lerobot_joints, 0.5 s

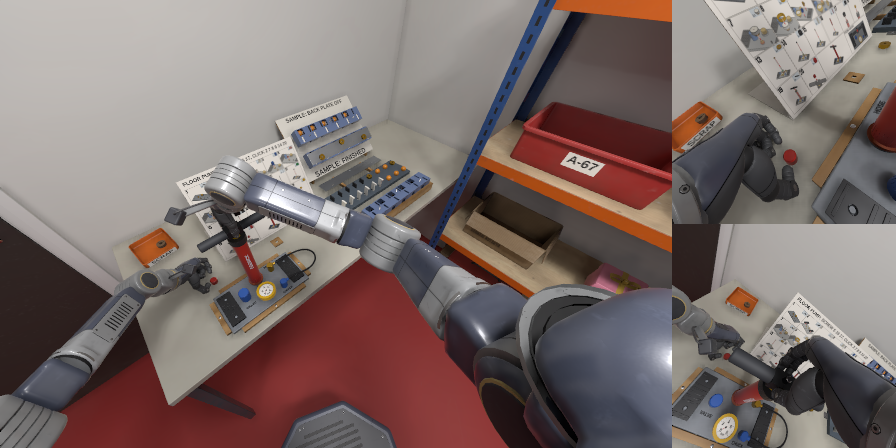R joints -3 66 -57 69 33 -78 35, 583 97 1028, 0 0 -100, 92 39 0, 20, tips 15 28 124, 24 63 125, 6 64 125, -10 43 56, -22 42 51. L joints 42 52 -85 45 86 -31 -9, 628 235 777, -3 -34 -94, -100 8 0, 22, tips 17 -21 106, 17 -72 107, 6 -44 74, -10 -40 66, -21 -39 59. Torso joints 640. Base. Camera 110 -23 1500, 64 -21 -74, -31 -95 0
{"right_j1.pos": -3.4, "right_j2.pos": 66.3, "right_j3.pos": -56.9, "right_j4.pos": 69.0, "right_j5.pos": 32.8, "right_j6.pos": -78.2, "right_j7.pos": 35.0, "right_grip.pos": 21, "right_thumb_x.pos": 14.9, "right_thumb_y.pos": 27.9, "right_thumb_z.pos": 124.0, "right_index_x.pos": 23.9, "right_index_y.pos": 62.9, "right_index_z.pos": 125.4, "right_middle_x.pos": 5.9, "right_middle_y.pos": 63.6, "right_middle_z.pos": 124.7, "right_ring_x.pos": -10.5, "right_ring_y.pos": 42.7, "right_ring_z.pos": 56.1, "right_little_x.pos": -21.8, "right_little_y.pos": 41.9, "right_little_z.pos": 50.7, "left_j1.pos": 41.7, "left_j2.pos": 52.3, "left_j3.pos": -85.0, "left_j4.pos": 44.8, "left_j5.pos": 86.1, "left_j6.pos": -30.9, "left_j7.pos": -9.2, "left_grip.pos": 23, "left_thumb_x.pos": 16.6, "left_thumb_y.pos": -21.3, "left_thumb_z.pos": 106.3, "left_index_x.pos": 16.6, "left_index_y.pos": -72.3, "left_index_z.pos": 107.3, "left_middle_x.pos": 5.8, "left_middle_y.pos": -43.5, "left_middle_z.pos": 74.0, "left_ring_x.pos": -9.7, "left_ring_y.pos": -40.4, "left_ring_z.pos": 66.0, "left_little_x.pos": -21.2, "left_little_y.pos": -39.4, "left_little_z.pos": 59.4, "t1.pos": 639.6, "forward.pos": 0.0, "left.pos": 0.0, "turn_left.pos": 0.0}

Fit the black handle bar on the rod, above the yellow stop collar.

{"right_j1.pos": -3.4, "right_j2.pos": 70.0, "right_j3.pos": -55.0, "right_j4.pos": 69.7, "right_j5.pos": 35.2, "right_j6.pos": -82.1, "right_j7.pos": 34.2, "right_grip.pos": 35, "right_thumb_x.pos": 14.6, "right_thumb_y.pos": 19.0, "right_thumb_z.pos": 124.2, "right_index_x.pos": 22.9, "right_index_y.pos": 73.3, "right_index_z.pos": 125.6, "right_middle_x.pos": 5.9, "right_middle_y.pos": 73.7, "right_middle_z.pos": 125.0, "right_ring_x.pos": -10.6, "right_ring_y.pos": 42.3, "right_ring_z.pos": 57.0, "right_little_x.pos": -21.6, "right_little_y.pos": 40.9, "right_little_z.pos": 52.6, "left_j1.pos": 39.2, "left_j2.pos": 50.5, "left_j3.pos": -83.2, "left_j4.pos": 41.4, "left_j5.pos": 87.3, "left_j6.pos": -29.4, "left_j7.pos": -12.3, "left_grip.pos": 22, "left_thumb_x.pos": 16.5, "left_thumb_y.pos": -21.2, "left_thumb_z.pos": 106.3, "left_index_x.pos": 16.3, "left_index_y.pos": -72.3, "left_index_z.pos": 107.2, "left_middle_x.pos": 5.7, "left_middle_y.pos": -43.5, "left_middle_z.pos": 74.1, "left_ring_x.pos": -9.7, "left_ring_y.pos": -40.4, "left_ring_z.pos": 66.1, "left_little_x.pos": -20.9, "left_little_y.pos": -39.5, "left_little_z.pos": 58.5, "t1.pos": 638.9, "forward.pos": 0.1, "left.pos": 0.0, "turn_left.pos": 0.0}
